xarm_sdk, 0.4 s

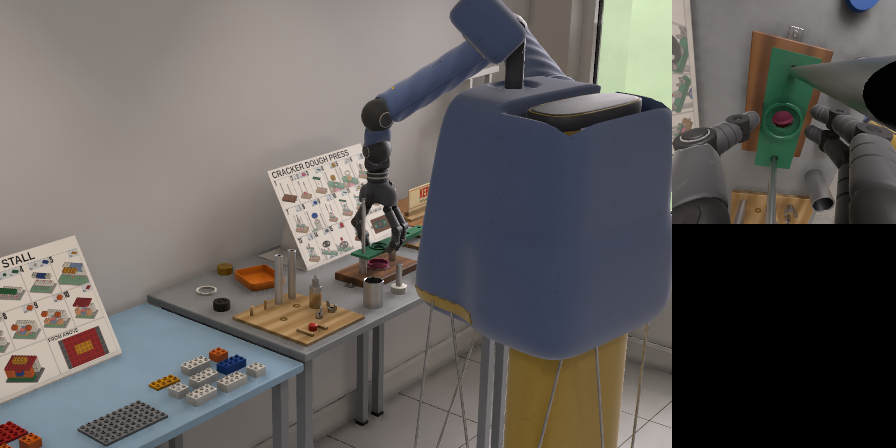R 648 -195 832, -4 -1 -100, -96 -28 5, 63, tips 0 -44 176, 15 44 178, -15 40 178. Base. Camera -1339 1729 1815, 71 -63 -32, -66 -75 0
arm.set_servo_cartesian([647.6, -194.6, 832.0, 177.4, 0.1, -73.6])
arm.set_gripper_position(354)
arm.move_thumb(0.0, -43.8, 176.4)
arm.move_index(15.2, 44.3, 178.1)
arm.move_middle(-15.2, 39.9, 178.1)
base.move(0.0, 0.0, 0.0)

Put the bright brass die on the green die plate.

arm.set_servo_cartesian([671.3, -188.6, 871.2, 177.8, 0.3, -75.0])
arm.set_gripper_position(293)
arm.move_thumb(0.0, -37.8, 176.4)
arm.move_index(15.2, 37.1, 178.2)
arm.move_middle(-15.2, 35.4, 178.0)
